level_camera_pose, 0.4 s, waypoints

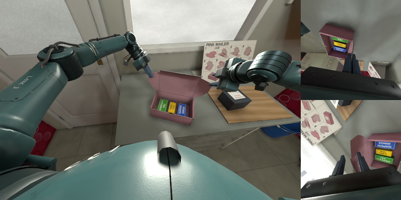R 292 284 375, -1 72 70, -28 67 -69, 36. L 4 347 500, 53 83 -18, 27 3 96, 2. Base. Head 7 49. Camera 535, 0 75 66, 100 0 0
R573571344499572570472567431036 L501587375553583482527503596002 B500500500 E500500

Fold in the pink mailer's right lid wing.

R578572346479583552466543416036 L501587375553583482527503596000 E501500
